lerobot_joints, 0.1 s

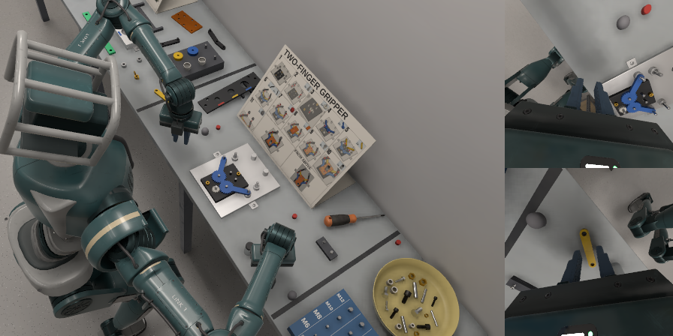R joints 118 86 -123 119 -91 85 -26, 353 -396 829, 0 0 -100, -85 53 0, 28. L joints 115 26 -104 118 -71 77 -48, 343 53 905, 0 0 -100, 69 -72 0, 22. Torso joints 280. Base. Camera -42 -629 1995, 39 38 -84, 81 -57 13
{"right_j1.pos": 118.2, "right_j2.pos": 86.1, "right_j3.pos": -122.7, "right_j4.pos": 118.6, "right_j5.pos": -90.6, "right_j6.pos": 85.0, "right_j7.pos": -25.8, "right_grip.pos": 25, "left_j1.pos": 115.3, "left_j2.pos": 25.6, "left_j3.pos": -104.2, "left_j4.pos": 118.5, "left_j5.pos": -71.1, "left_j6.pos": 77.5, "left_j7.pos": -48.2, "left_grip.pos": 20, "t1.pos": 279.6, "forward.pos": 0.0, "left.pos": 0.0, "turn_left.pos": 0.0}

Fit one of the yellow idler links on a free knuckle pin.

{"right_j1.pos": 116.6, "right_j2.pos": 85.7, "right_j3.pos": -123.4, "right_j4.pos": 118.4, "right_j5.pos": -91.7, "right_j6.pos": 82.9, "right_j7.pos": -25.5, "right_grip.pos": 25, "left_j1.pos": 115.3, "left_j2.pos": 25.7, "left_j3.pos": -104.2, "left_j4.pos": 118.5, "left_j5.pos": -71.1, "left_j6.pos": 77.5, "left_j7.pos": -48.2, "left_grip.pos": 20, "t1.pos": 279.6, "forward.pos": 0.0, "left.pos": 0.0, "turn_left.pos": 0.0}
